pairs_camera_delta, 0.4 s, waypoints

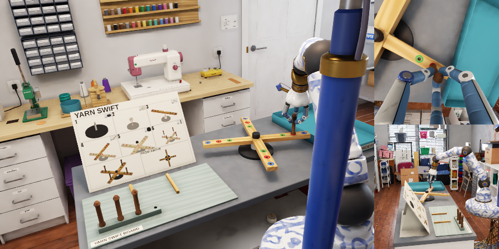R 433 -20 1189, 10 76 64, 98 -17 5, 10, tips 0 -13 146, 12 6 146, -10 5 146. Base. Camera 641, -8 -91 -42

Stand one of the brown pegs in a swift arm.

position x=+0 y=+1 z=+3 grip=-10 thumb thumb_x=+0 thumb_y=+8 thumb_z=-4 index index_x=-7 index_y=-5 index_z=-4 middle middle_x=+9 middle_y=-7 middle_z=-6 | base forward=+1 left=+0 turn_left=+0.0
